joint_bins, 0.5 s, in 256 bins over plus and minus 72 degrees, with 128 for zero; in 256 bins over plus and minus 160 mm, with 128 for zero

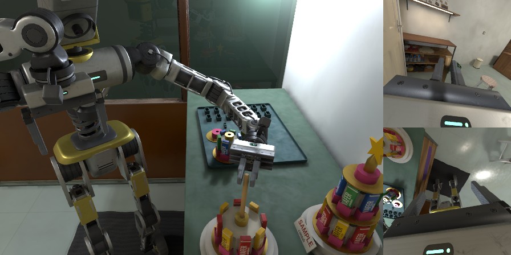R joints 126 32 -96 99 -58 98 -113, 389 -108 1220, 0 0 -100, 0 -100 0, 110. L joints 38 50 -39 85 -36 34 -84, 586 196 1080, 60 -80 0, -80 -60 0, 18. Torso joints 471. Base. Camera 887 -159 1525, -69 47 -55, 57 82 -2

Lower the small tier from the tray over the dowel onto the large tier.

128 128 128 128 128 128 128 255 130 131 128 131 128 127 132 80 128 128 128 128
